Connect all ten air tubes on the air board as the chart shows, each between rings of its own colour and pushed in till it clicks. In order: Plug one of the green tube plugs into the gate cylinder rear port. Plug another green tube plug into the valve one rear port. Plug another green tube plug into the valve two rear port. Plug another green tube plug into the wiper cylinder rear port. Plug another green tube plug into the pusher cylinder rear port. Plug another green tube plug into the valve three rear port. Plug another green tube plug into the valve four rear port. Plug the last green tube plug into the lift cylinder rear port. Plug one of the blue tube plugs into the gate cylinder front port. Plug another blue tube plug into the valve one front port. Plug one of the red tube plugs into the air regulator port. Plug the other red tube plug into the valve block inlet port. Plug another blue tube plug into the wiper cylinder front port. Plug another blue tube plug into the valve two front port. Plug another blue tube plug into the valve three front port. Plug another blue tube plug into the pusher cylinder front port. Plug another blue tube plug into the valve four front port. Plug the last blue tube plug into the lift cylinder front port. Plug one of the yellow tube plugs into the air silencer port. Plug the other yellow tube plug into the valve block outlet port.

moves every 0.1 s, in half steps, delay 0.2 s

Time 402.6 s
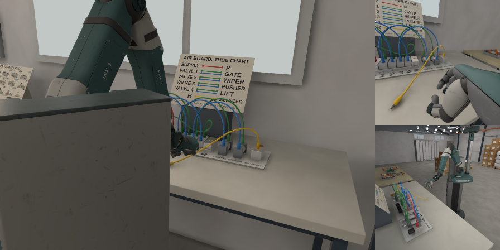C517 R498603488484581557592492538009t518530606i518565608m506544574e462484414

hold
hold
R473492510494500513500
R442484519489500526500
R416474519482500534500
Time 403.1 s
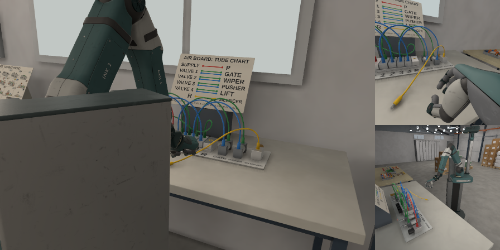C517 R494602490478581555592499538009t518530606i518565608m506544574e461484413

R396466517476502539500
R385466513471504541500
R380470509467506539500
R378482506463506534500
R375496506461506530500
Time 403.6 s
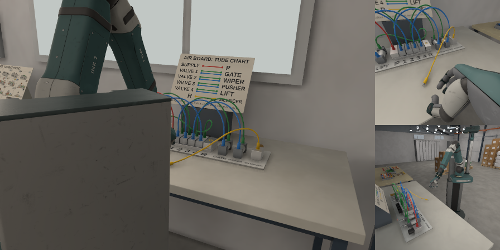C517 R465594492452580536587539529009t518530606i518565608m506544574e449478405

R372508507458508524500
R375518506458508519500
R392518501463508511500
R416512496471506506500
R453506497483504501500
